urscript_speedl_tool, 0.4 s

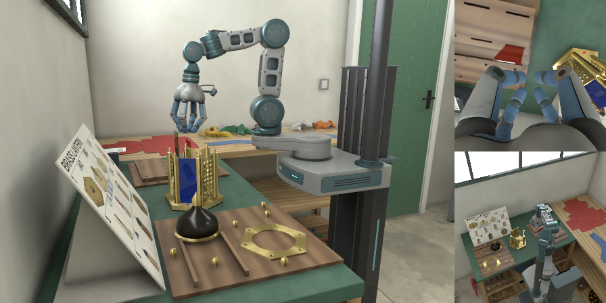R -145 191 1145, -10 99 -5, -22 -8 -97, 25, tips 0 -22 157, 23 0 157, 0 22 157, -22 0 158. Base. Camera 394, 0 24 97, 100 1 0

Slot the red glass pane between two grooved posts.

speedl(in_tool([-0.040, -0.115, 0.047, 0.00, -0.01, 0.39]), a=5)
rq_move(215)
set_thumb([0.000, 0.000, 0.000])
set_index([0.000, 0.000, 0.000])
set_middle([0.000, 0.000, 0.000])
set_ring([0.000, 0.000, 0.000])
set_base([0.000, 0.000, 0.000])
